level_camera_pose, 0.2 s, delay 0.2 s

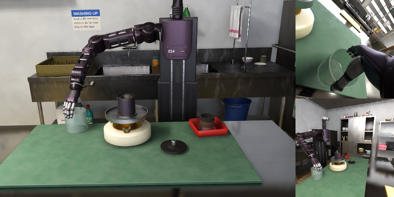R -374 501 1275, 0 100 0, -21 0 -98, 81, tips 14 -18 99, 18 98 99, 3 98 101, -11 95 100, -24 89 85. Base. Camera 601, -1 32 95, 100 2 0
R406625569500600500479500402081t500500500i500500500m500500500r500500500l500500500 B500500500

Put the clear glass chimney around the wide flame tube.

R406608569500600500479500402081t498515505i499488504m501490502r501494502l500501499
